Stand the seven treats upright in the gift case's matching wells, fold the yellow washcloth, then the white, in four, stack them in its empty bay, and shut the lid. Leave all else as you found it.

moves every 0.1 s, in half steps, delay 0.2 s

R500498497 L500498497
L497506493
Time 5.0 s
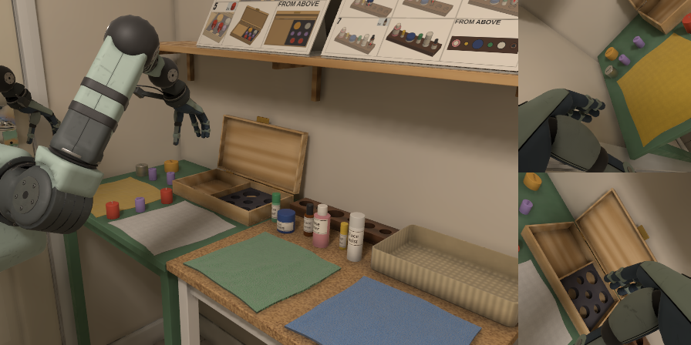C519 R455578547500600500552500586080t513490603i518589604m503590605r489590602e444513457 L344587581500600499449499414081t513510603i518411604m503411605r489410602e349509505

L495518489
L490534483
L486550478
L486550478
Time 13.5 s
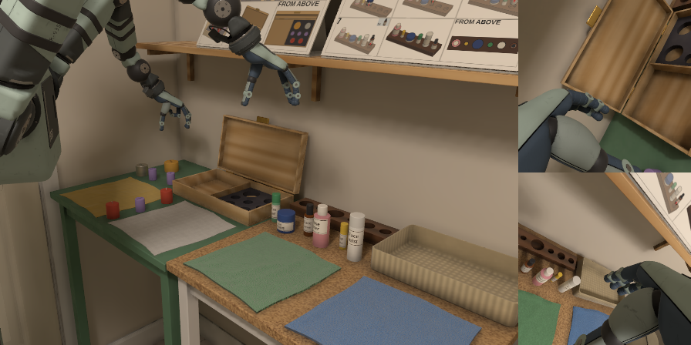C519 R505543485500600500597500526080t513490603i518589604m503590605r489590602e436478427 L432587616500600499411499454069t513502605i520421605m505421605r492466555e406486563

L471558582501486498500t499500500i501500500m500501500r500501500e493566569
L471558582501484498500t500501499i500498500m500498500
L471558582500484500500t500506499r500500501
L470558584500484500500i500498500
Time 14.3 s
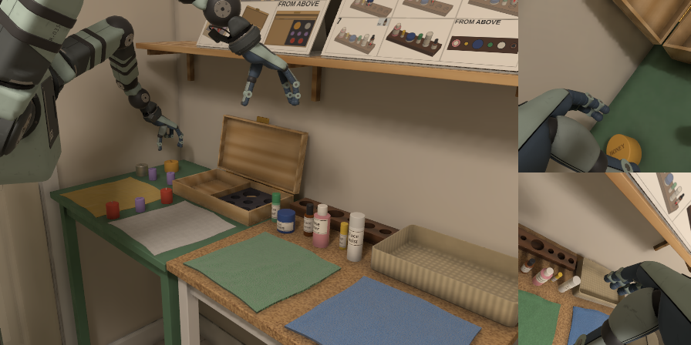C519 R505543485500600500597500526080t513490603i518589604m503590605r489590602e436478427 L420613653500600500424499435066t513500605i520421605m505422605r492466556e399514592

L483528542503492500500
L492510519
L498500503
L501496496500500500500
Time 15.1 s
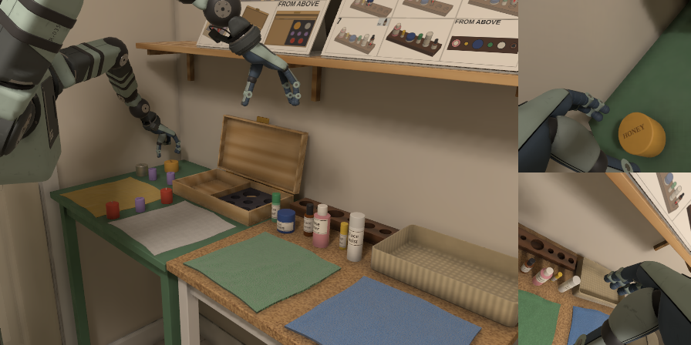C519 R505543485500600500597500526080t513490603i518589604m503590605r489590602e436478427 L416622665500600500429500430066t513500605i520421605m505422605r492466556e392528599

hold
L499496494
L499496494
hold
L500496497
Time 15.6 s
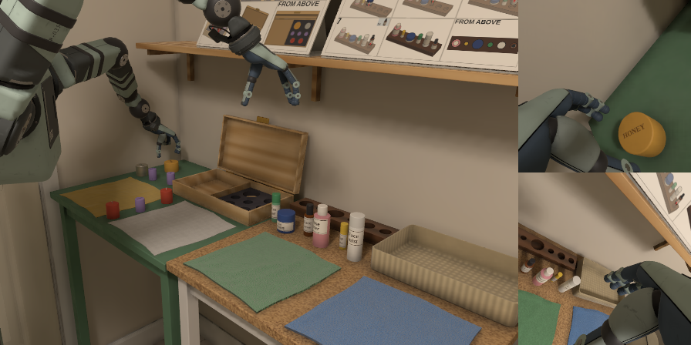C519 R505543485500600500597500526080t513490603i518589604m503590605r489590602e436478427 L416622665500600500429500430066t513500605i520421605m505422605r492466556e392528599

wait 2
L507506493
L517518490t500499500i500501500m500502500
L516528492t500498500m500501500
L511534495t500495500i500502500m500503500r500500499
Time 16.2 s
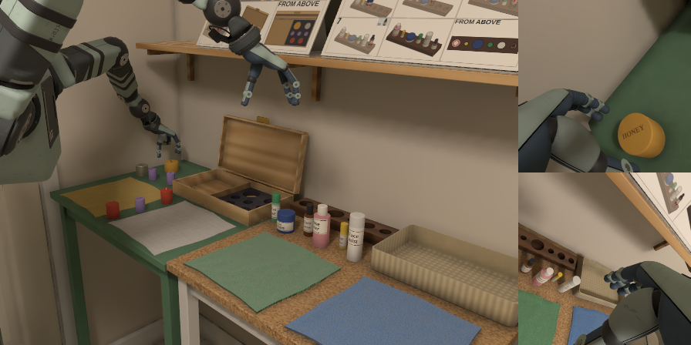C519 R505543485500600500597500526080t513490603i518589604m503590605r489590602e436478427 L417623665500600500429500430066t513500605i520421605m505422605r492466556e393528599

L502534497t500499500i500501500m500501500r500501500
L500528497t500497500i500504500m500505500r500501500
L498514496t500496500i500504500m500505500r500500501
Li500504500m500505500
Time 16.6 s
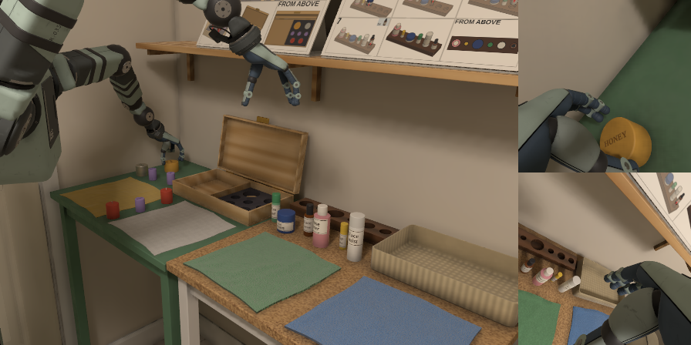C519 R505543485500600500597500526080t513490603i518589604m503590605r489590602e436478427 L420630664500600500429500430061t513497605i520423605m505424605r492466555e394534599

Lt500496500i500504500m500505500r500499500
Lt500496500i500504500m500505500
L498498499t500496500i500505500m500505500
Lt499500500i500505500m500505500
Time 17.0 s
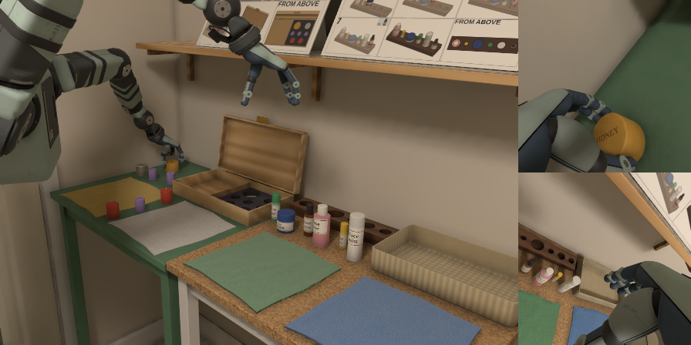C519 R505543485500600500597500526080t513490603i518589604m503590605r489590602e436478427 L419632664500600500429500430053t513494605i520427605m505429605r492466556e394536599

Lt500501500i500505500m500499500
L498494496i500505500m500499500
L498478496t500499500i500501500m500501500
L501456496t500492500i500502500m500504500r500500499
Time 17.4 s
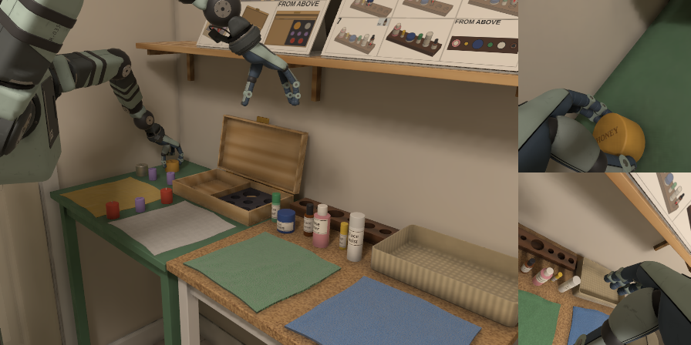C519 R505543485500600500597500526080t513490603i518589604m503590605r489590602e436478427 L420632664500600500429500430049t513494605i520433605m505432605r492466556e394536599

L507432490501502498500t501486499i499504499m500507499r500500497
L516422477500508500500t501485499i499506499m500507498
L535444451500520500500t501486498i499509499m500509498
L553476429500530500500t499502501i501500501m500500501r500500502
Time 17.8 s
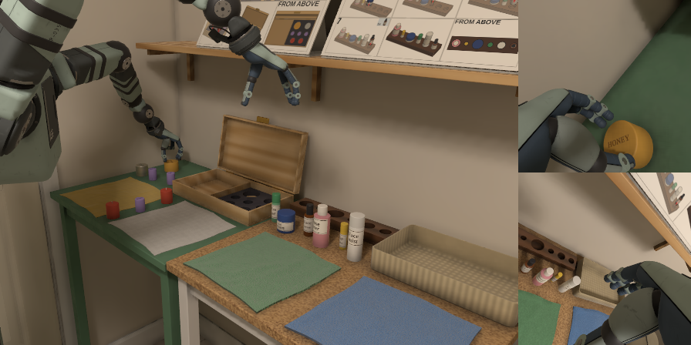C519 R505543486500600499597500526080t513490603i518589604m503590605r489590602e436478427 L420624663500600500428500430040t513488605i520435605m505435605r492466555e395529598

L562494416500534500500t499502501i501501501m500501502
L566498414500536500500t499500501i501503500m500502501
L566498414500536500500t500496500i500506500m500505500
L567498415500536500500t500495500i500506500m500505500
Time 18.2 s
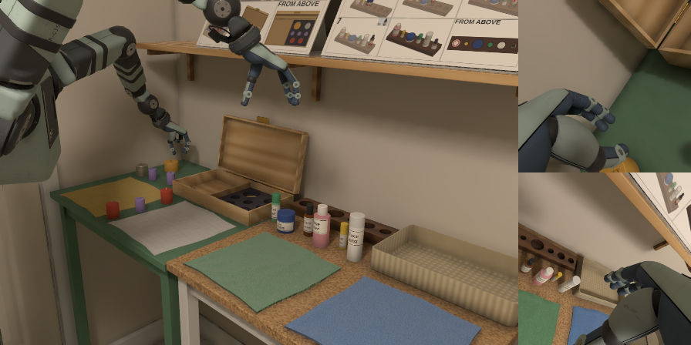C519 R505543485500600500597500526080t513490603i518589604m503590605r489590602e436478427 L430617651500600500417500445029t513481604i520440606m505440605r492466554e401520593

L571498418500536500500t500495500i500505500m500505500
L576498421500536500500t500496500i500506500m500505500
L577498427500536500500t500496500i500506500m500505500
L580498429500536500500t500495500i500506500m500505500
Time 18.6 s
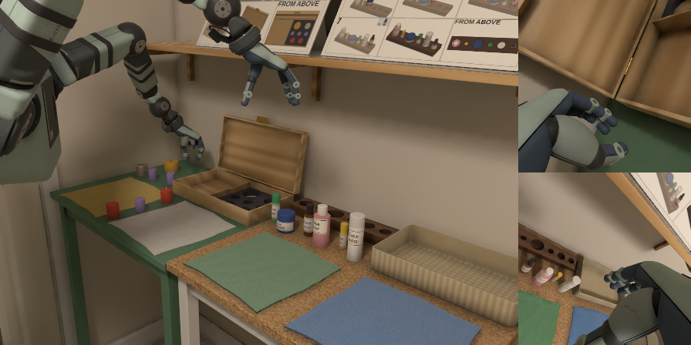C519 R505543485500600500597500526080t513490603i518589604m503590605r489590602e436478427 L445617633500600500405500469019t513477605i520446606m505445605r492466555e410518586

L581498430500536500500t500495500i500506500m500505500
L581498430500536500500t500495500i500506500m500505500
L581498430500536500500t500495500i500505500m500505500
L581496430500536500500t500495500m500505500
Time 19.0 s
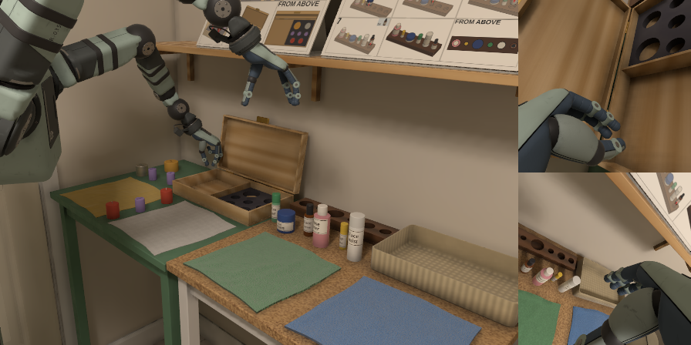C519 R505543485500600500597500526080t513490603i518589604m503590605r489590602e436478427 L462617618500600501400500495007t513471605i520453606m505451605r492466555e417519580

L580496429500534500500t499495500m500504500
L580498429498534499500t500496499i499503499m500502499
L577498432498534499500t501490497i498505498m500504498r500500498
L570500439500532500500t501489496i498505498m499505497
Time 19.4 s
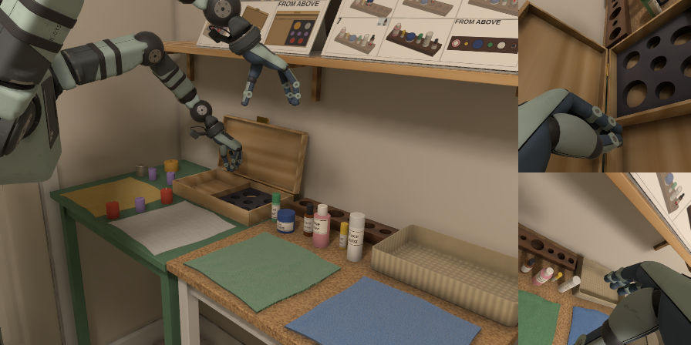C519 R505543485500600500597500526080t513490603i518589604m503590605r489590602e435478427 L479617604500600500402500521000t513466605i520457606m505457606r492466555e424524575

L546512459501522498500t500494498i499503499m500503499r500500498
L519524479t500497498i500502499r500500498
L503520492500502500500t500497499r500500498
Lm500502499r500500498
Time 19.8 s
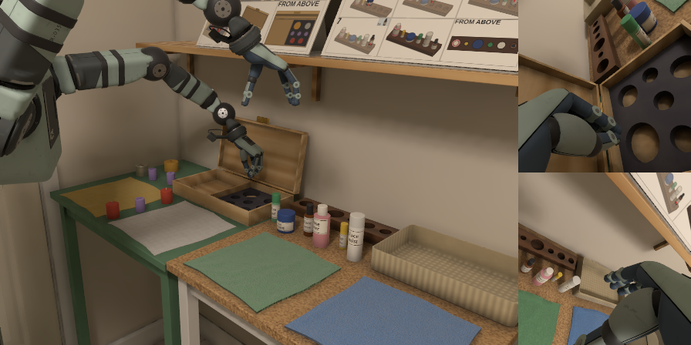C519 R505543485500600500597500526080t513490603i518589604m503590605r489590602e435478427 L494618592500600500409500542000t513464604i520458605m505458605r492466553e427534573

Lt501495499
Lt501495499
Lt501496499
Li500499500r500500501
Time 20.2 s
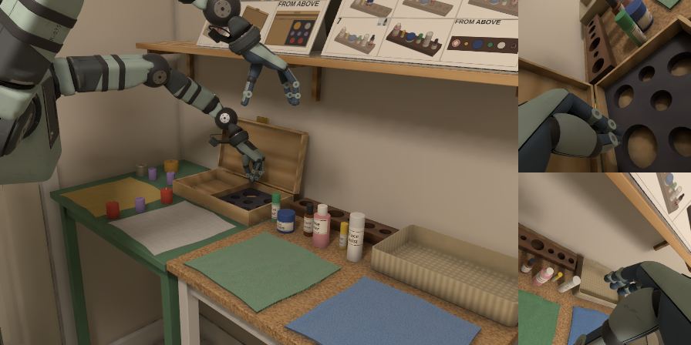C519 R505543485500600500597500526080t513490603i518589604m503590605r489590602e435478427 L495621592500600500410500543000t512466605i520460605m506458605r492466551e427537573

Lr500500502
L497498498
Lt500497498
L497498498
Lt500496498
Lt501495498r500500499
L488498504500496500500t500498500i501496501m500498501r500500499
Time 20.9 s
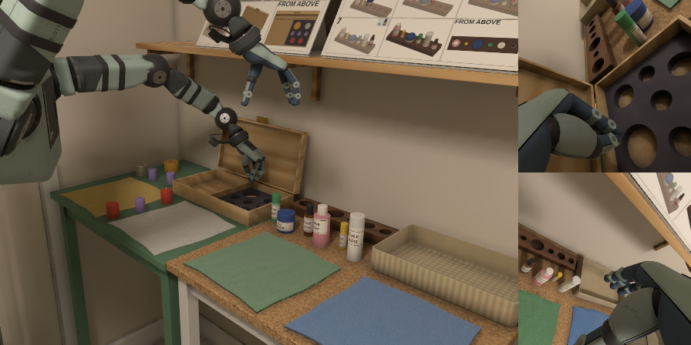C519 R505543485500600500597500526080t513490603i518589604m503590605r489590602e435478427 L495621592500600500409500542000t512466604i519460605m506459605r492466553e427537573

L470496518500490500500t500513502i504483504m500484503r500500501
L449494537501480498500t500529501i503468502m501469501r500500503
L429494555501470498500t500533500i500465500m499470500
L415494567500464500500t501524499i499479498m499477498
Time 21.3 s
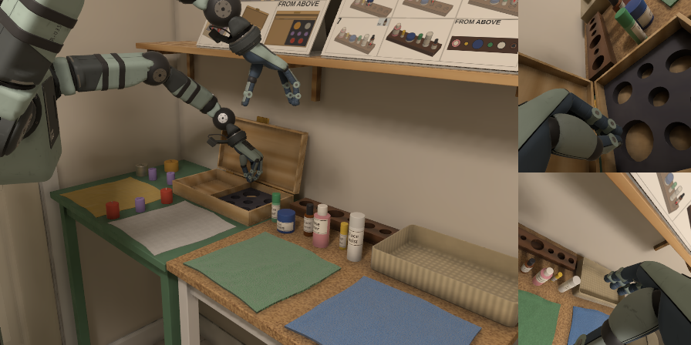C519 R505543485500600500597500526080t513490603i518589604m503590605r489590602e435478427 L492621594499600500408500540000t512468605i520457606m506455606r492466552e427535573

L410494571500462500500i498487497
L409494570500464500500
L410494568500464500500i499496499
L411494570500462500500e470482525
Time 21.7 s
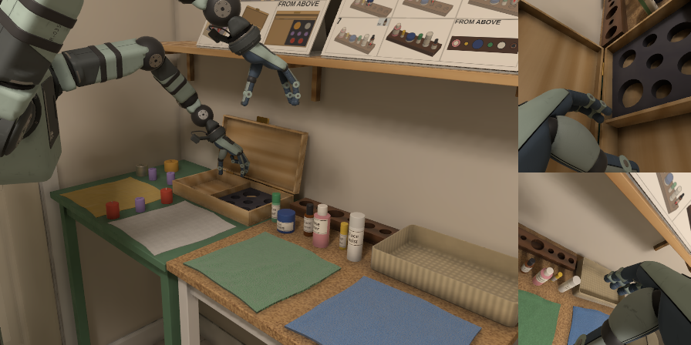C519 R505543485500600500597500526080t513490603i518589604m503590605r489590602e435478427 L476620607500600500401500516062t513499605i521425606m505423606r492466555e422525577

L411492570500462500500e471490526
L411494570500464500500e466490527
L412496572499464502500
L415498575500462500500
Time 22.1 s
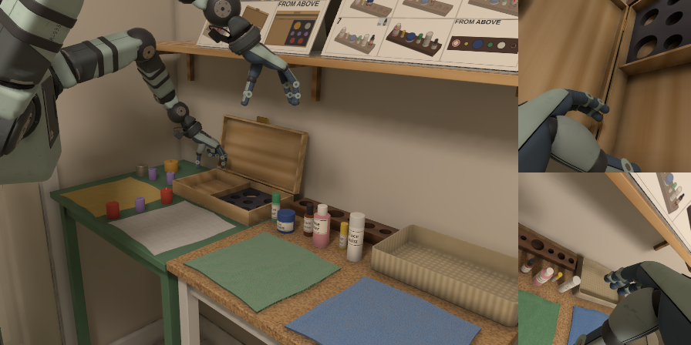C519 R505543485500600500597500526080t513490603i518589604m503590605r489590602e436478427 L457619622501600500401501489067t513501605i520421605m505422605r492466555e416521583

L418500577502462501500
L420502578502462501500
L422504582500464500500
L425506582500464500500
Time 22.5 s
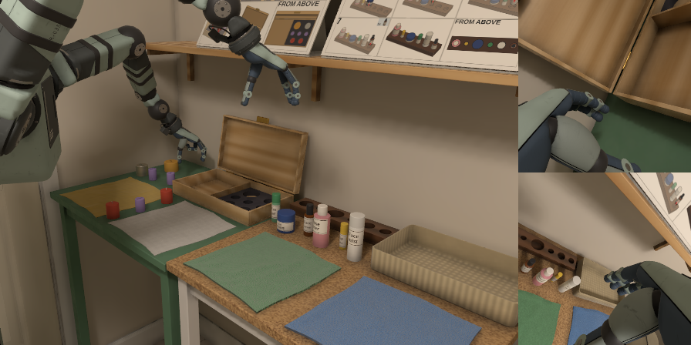C519 R505543485500600500597500526080t513490603i518589604m503590605r489590602e436478427 L439620639500600500407500462067t513501605i520421605m505422605r492466555e407520590

L425506582500464500500
L435504571502468501500
L449502552502476501500
L469500530501486498500
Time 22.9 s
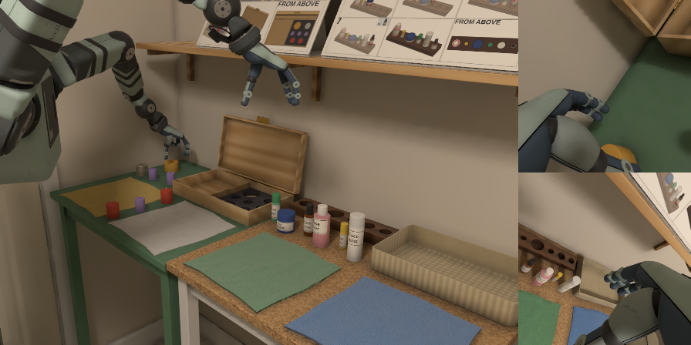C519 R505543485500600500597500526080t513490603i518589604m503590605r489590602e436478427 L423621656500600499421500439067t513501605i520421605m505422605r492466555e397524596

L487498511501494498500
hold
hold
hold
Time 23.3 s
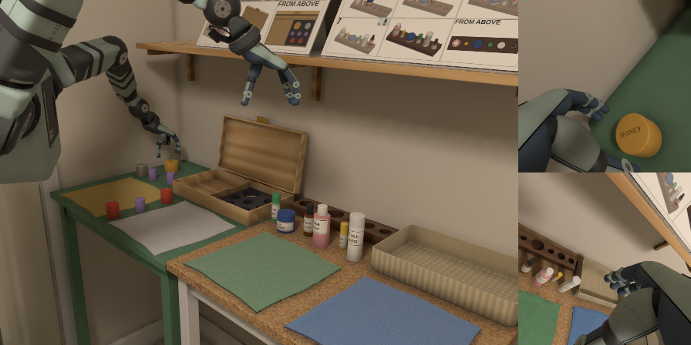C519 R505543485500600500597500526080t513490603i518589604m503590605r489590602e436478427 L416622665500600500429500430067t513501605i520421605m505422605r492466555e392527599

hold
L507508497
L517520497i500503501m500502500
L514532498t500497500i500504501m500504500
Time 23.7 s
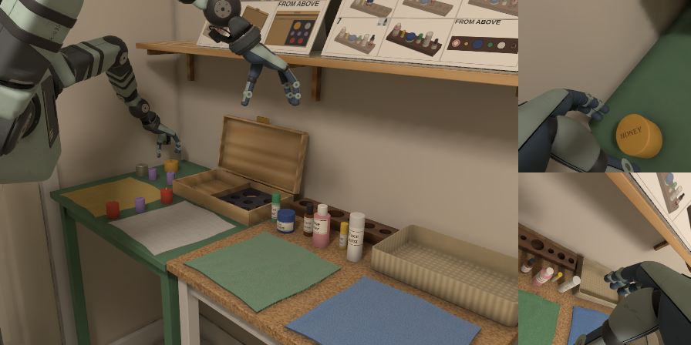C519 R505543485500600500597500526080t513490603i518589604m503590605r489590602e436478427 L416622665500600500429500430067t513501605i520421605m505422605r492466555e392527599

L507536497i500506500m500505500
L500534497t500497500i500503500m500505500
L497526498t500497500i500503500m500505500
L498514499t500497500i500504500m500505500
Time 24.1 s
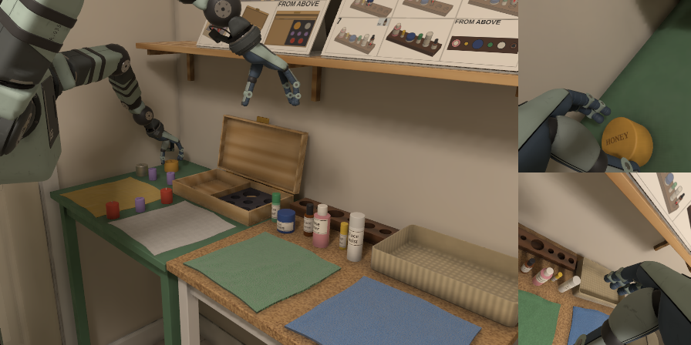C519 R505543485500600500597500526080t513490603i518589604m503590605r489590602e436478427 L419629665500600500429500430060t513498605i520426606m505426605r492466555e393533599

Lm500505500
Lt500497500i500504500m500505500
Lt500497500i500505500m500505500
Lm500505500
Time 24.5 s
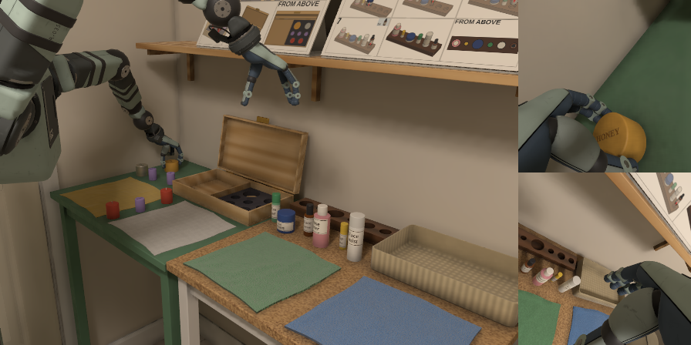C519 R505543485500600500597500526080t513490603i518589604m503590605r489590602e436478427 L419632665500600500429500430052t513495605i520430606m505432605r492466555e393537600

Lt500502500i500505500m501500500
Li500505500
Lt500498500i500501500m500502500
Lt500490500i500502500m500505499r500500499
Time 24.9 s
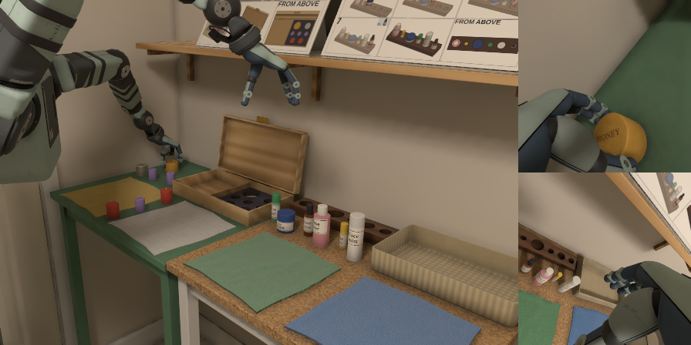C519 R505543485500600500597500526080t513490603i518589604m503590605r489590602e436478427 L419632665500600500429500430049t513496605i520435606m505434606r492466555e393537600

Lt501484499i499504499m499508498r500500498
L498486496t501484499i499506499
L498466496t501484499i499508499m500509498r500500498
L503442492r500500498
L509422484500504500500t500485499r500500498
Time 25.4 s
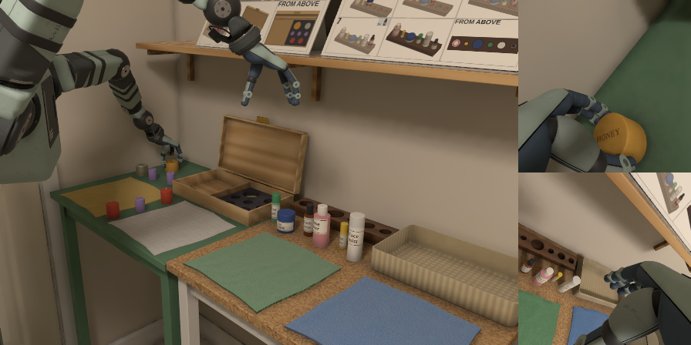C519 R505543485500600499597500526080t513490603i518589604m503590605r489590602e436478427 L419632665500600500429500430046t513493605i520435606m505436605r492466554e393536600

L524428466500512500500r500500498
L543458440499524502500
L558486421499534502500r500500498
L565498416500536500500
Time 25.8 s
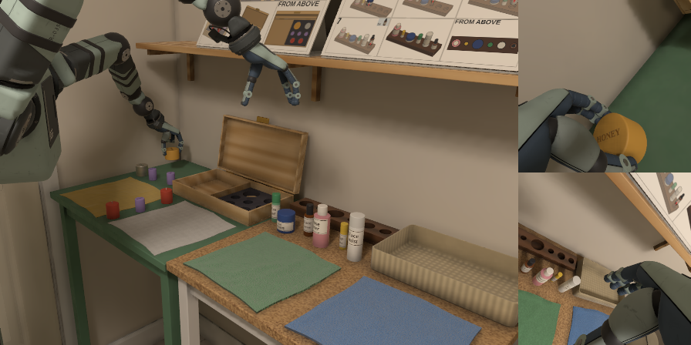C519 R505543485500600500597500526080t513490603i518589604m503590605r489590602e436478427 L422618661501600500426501432045t513494605i520436606m505436605r492466551e395523597

L567498415500536500500
L567498413500536500500r500499498
L567498415500536500500
L572498419500536500500
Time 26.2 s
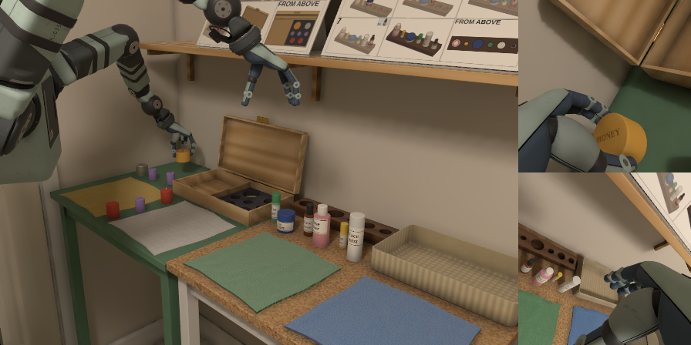C519 R505543485500600499597500526080t513490603i518589604m503590605r489590602e436478427 L435617645500600500412500453045t513494605i520436606m505436605r492466549e404518591

L576496424500536500500
L580496429500536500500r500499499
L581498430500536500500
L583498429500536500500
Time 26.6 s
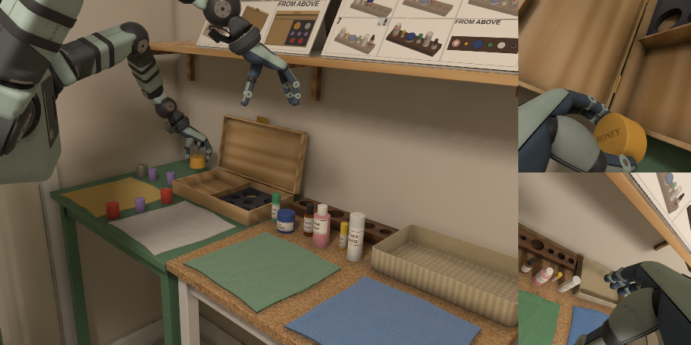C519 R505543485500600500597500526080t513490603i518589604m503590605r489590602e436478427 L450617628500600500402500478045t513494605i520436606m505436605r492465548e412517584

L580496429498536499500
L581496430498536499500
L581496430500536500500
L583496429501536498500
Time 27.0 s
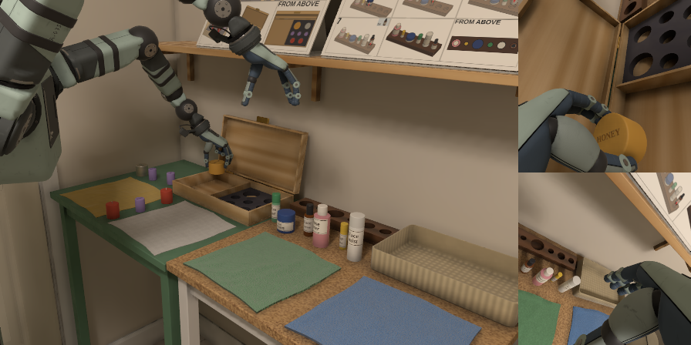C519 R505543485500600500597500526080t513490603i518589604m503590605r489590602e436478427 L468617614500600500400500504045t513494605i520436606m505436605r492464547e419520579

L580498429501534498500
L576498434500534500500
L559506448500526500500
L531520470500514500500
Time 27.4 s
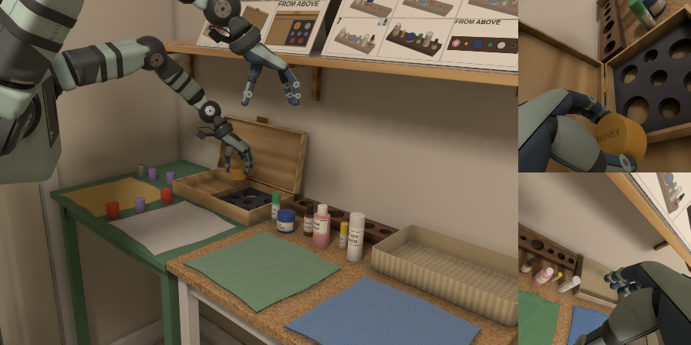C519 R505543485500600500597500526080t513490603i518589604m503590605r489590602e436478427 L486617599500600500405500530045t513494605i520436606m505436605r492464547e425527574

L509522487
hold
L498500496500500497500
hold
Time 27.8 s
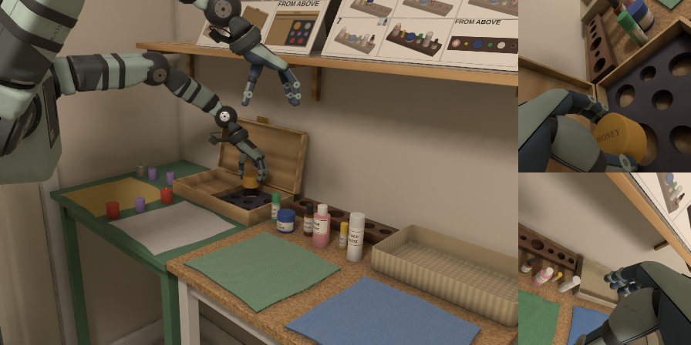C519 R505543485500600500597500526080t513490603i518589604m503590605r489590602e435478427 L494621592499600500409499542045t513494605i520436606m505436605r492464547e427537573

hold
L498508496
L497520493
L497526493
